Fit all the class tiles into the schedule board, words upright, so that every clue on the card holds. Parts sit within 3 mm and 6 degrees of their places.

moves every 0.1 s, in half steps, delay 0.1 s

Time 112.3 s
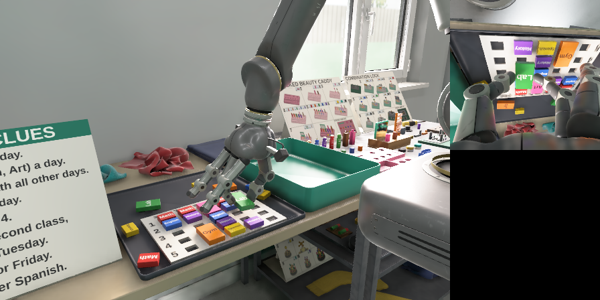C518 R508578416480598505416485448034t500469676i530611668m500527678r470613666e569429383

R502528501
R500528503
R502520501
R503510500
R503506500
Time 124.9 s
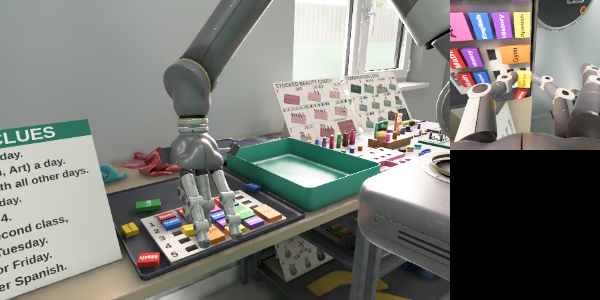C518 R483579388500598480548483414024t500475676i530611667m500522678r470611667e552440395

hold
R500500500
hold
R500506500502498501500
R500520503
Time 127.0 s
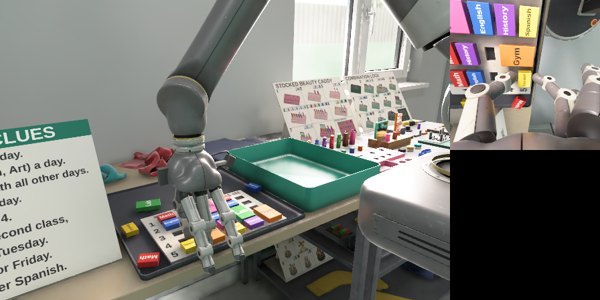C518 R483586387501600493553493415031t500471676i530611667m500526679r470611667e546442390

R496482499
R479472491501512498500t500501500i500506496m500501500r500505496
R439476471504538498500i500509493r500509493
R410486454504558498500i500510493r500511492
R406498451504560498500i500508494r500508494e441526452
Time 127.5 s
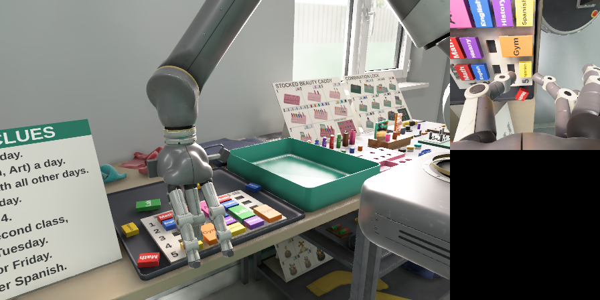C518 R477581384501600494541494409033t500470676i530615664m500527678r470615664e544441386

R427502464504546498500i500505496r500505496
R462502481503524500500
Ri500502498r500503497
hold
hold
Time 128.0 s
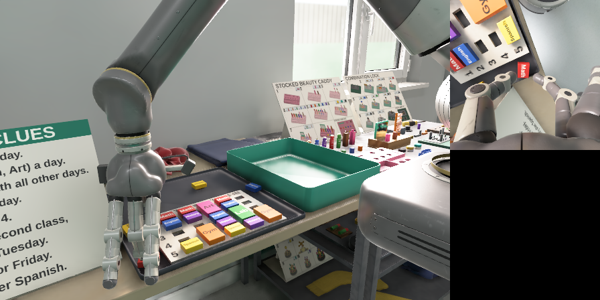C518 R461581376501600496507496400032t500471676i530624658m500527678r470622659e534447378

R500520500r500504497
R500536503500498500500
R500534503r500502498
R502520501t500504500m500495500
R501508498t500505500m500494500
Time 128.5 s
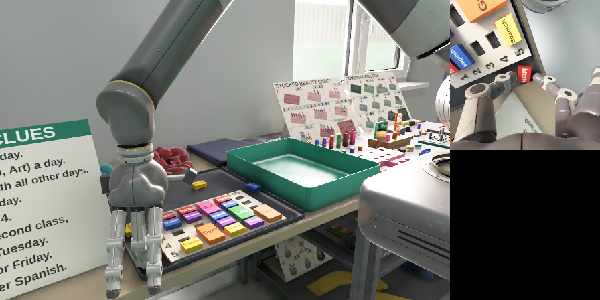C518 R461587377501600496509496400032t500471676i530625657m500527678r470625657e532449379

R500502500t500505500m500494500
Rt500501500m500494500
Rt500502499i500498502m500495498r500498502
Ri500494505r500494505
Rt500503499i500493506r500493506
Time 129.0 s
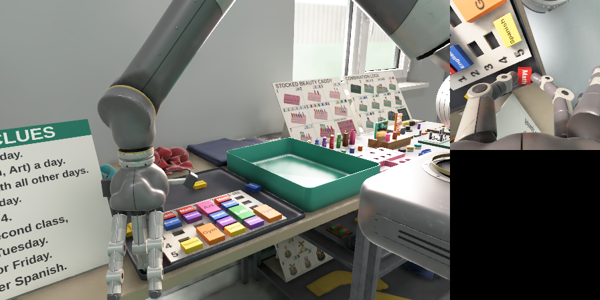C518 R461588377500600496509496400025t500474676i530625657m500522679r470625657e531450380

R500496500i500492506r500494505
R500476500i500493505r500494505
R503454502500502500500i500493505r500495504
R510450513499514502500
R518462526499530502500
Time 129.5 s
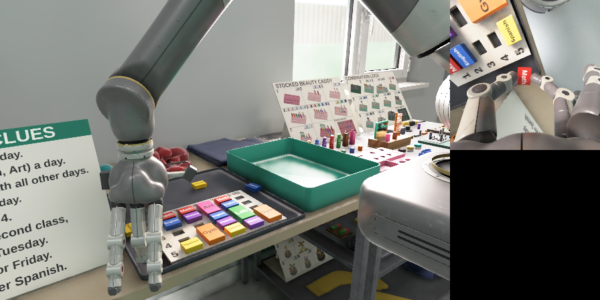C518 R461583377500600496508496400024t500474676i530614665m500522678r470615665e534447379

R532480544497552500500
R544494558496570502500
R553500573496584505500
R559500580498594506500
R561500582498598506500e536476489
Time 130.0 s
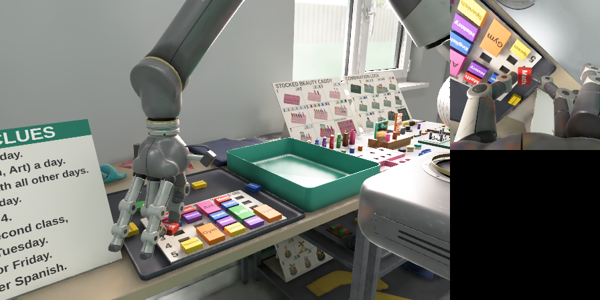C518 R471578390495600495455493411024t500474676i530611667m500522678r470614666e544440380

R561500582501598506500
R559498580501598506500
R559498580504598505500
R561500582505598504500
R559500580505598504500
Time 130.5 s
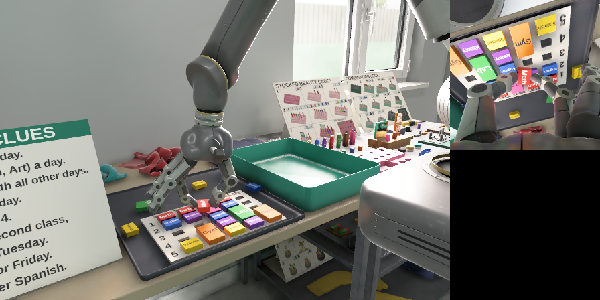C518 R487578413487599504402488485024t500474676i530611667m500522678r470614666e552435377

R557500581506598502500
R556500578506596502500
R548502569507584500500
R539504557508568499500
R527504541506548499500
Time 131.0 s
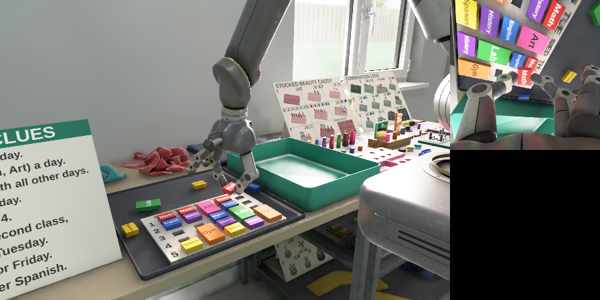C518 R503578435494598517428484568024t500474676i530611667m500522678r470614666e549435374

R516504525504528498500e476512489
R509504512501512498500e483510489
R500502503501502498500e492504494
hold
hold
